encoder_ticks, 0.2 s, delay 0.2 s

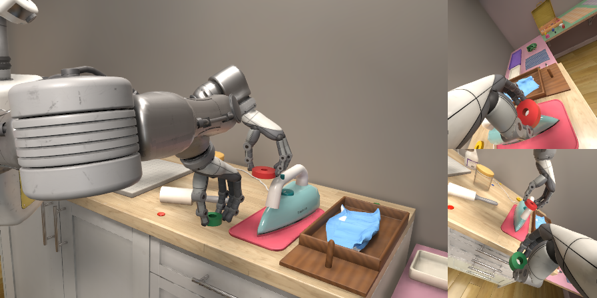R joints 85 77 -75 125 -102 52 -143, 504 -149 132, 1 1 -100, 80 60 1, 32, tips 14 25 134, 25 74 135, 6 73 135, -11 67 132. L joints 68 36 -45 113 52 -93 52, 660 32 177, 1 0 -100, -92 40 -1, 53, tips 13 -15 134, 26 -84 136, 7 -83 136, -11 -76 131. Torso joints 711. Base. Camera 384 -895 471, 17 95 -25, 99 -16 5
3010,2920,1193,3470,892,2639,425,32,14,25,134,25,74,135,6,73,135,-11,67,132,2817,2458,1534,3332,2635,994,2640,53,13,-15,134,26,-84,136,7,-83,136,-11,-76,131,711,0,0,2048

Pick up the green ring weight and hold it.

3010,2921,1193,3470,893,2639,425,17,16,50,127,23,57,130,6,65,133,-11,67,132,2846,2416,1518,3259,2637,1034,2588,37,13,-36,131,24,-71,134,6,-75,133,-11,-77,131,712,0,0,2048
